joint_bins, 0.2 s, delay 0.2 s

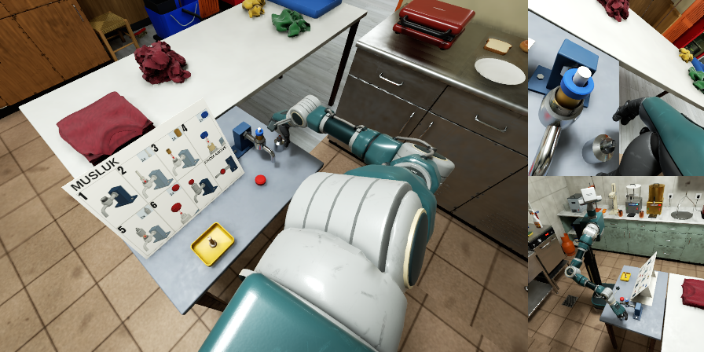R joints -31 53 26 87 48 -43 16, 362 -599 74, 0 0 -100, 87 -49 0, 77, tips 15 2 124, 24 93 125, 6 96 125, -10 40 66, -21 39 59. Torso joints 821. Base. Head -57 57. Camera 88 -65 729, 29 -45 -84, -84 -54 0

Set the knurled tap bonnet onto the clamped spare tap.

131 126 124 123 128 132 126 149 128 130 128 128 127 128 128 128 128 128 128 128 128 128 128 128 128 128 128 128 128
